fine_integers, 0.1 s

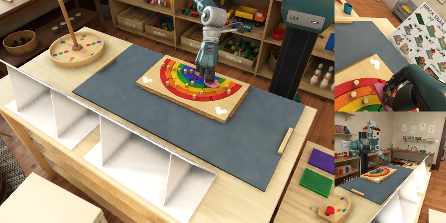R 449 -201 95, -2 1 -100, 95 30 -1, 5, tips 14 34 125, 24 54 127, 6 55 125, -9 41 63, -21 39 57. Base. Camera 1189 148 780, -54 -42 -73, -56 83 -6
44864,-20086,9452,-18486,-25195,59,510,1425,3442,12469,2436,5430,12666,614,5474,12543,-948,4089,6314,-2117,3904,5743,0,0,0

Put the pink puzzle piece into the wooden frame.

40252,-25575,9410,-16215,-26704,67,18,1550,4045,12317,2307,4944,12513,610,5400,12507,-953,4105,6305,-2100,3902,5737,0,14,1
